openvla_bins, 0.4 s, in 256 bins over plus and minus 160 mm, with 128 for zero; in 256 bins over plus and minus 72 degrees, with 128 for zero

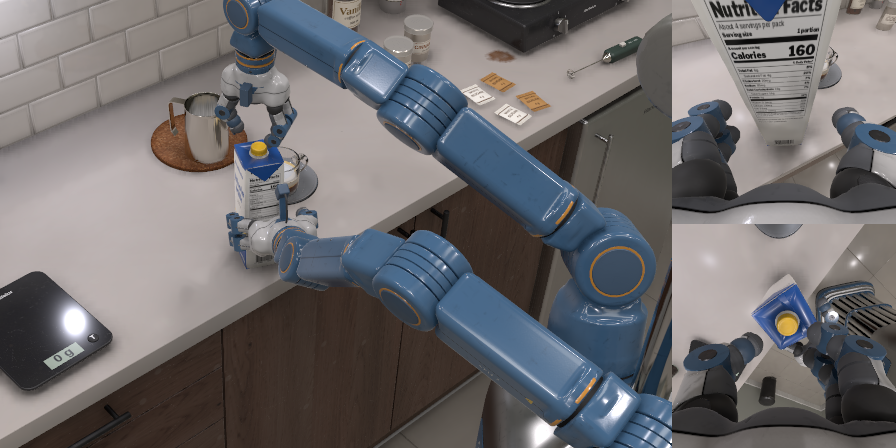R -128 -156 1782, -4 75 66, 95 23 -20, 40, tips 0 -32 116, 16 30 117, -15 31 117. L -108 -2 1850, -31 -28 91, 95 -18 27, 94, tips 0 59 116, 15 -59 118, -15 -59 118. Camera 2240, 4 -76 -65

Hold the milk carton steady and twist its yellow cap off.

128 128 128 128 128 128 89 128 128 128 128 128 128 128 128 128 119 113 150 128 128 128 188 128 127 127 128 131 127 128 131 127
